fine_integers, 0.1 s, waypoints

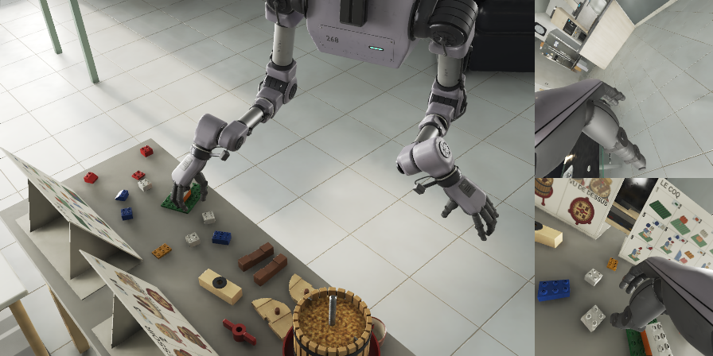R 425 -340 73, 7 10 -99, 91 -42 2, 47, tips 15 16 125, 23 78 125, 5 77 125, -11 40 66, -27 37 59. L 203 379 111, -18 7 -98, -23 -97 -3, 96, tips 15 12 123, 26 -105 124, 5 -106 125, -16 -106 122, -40 -102 103. Base. Camera 1364 515 1212, -64 -41 -65, -50 87 -5
42459,-33964,7293,-26023,-16595,-1759,4667,1467,1601,12453,2329,7793,12518,500,7743,12525,-1131,4019,6626,-2701,3744,5915,20309,37909,11145,-30547,3597,2944,9600,1502,1197,12309,2592,-10541,12444,500,-10618,12530,-1612,-10641,12165,-3973,-10203,10318,0,0,0

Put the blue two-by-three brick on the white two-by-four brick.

43630,-30984,6793,-22953,-19896,-2009,4693,1474,1577,12453,2303,7815,12519,500,7747,12528,-1135,4018,6637,-2703,3743,5924,20315,37839,11111,-30525,3588,2783,9600,1500,1195,12310,2592,-10540,12445,500,-10616,12531,-1612,-10641,12165,-3972,-10203,10318,-5,14,4
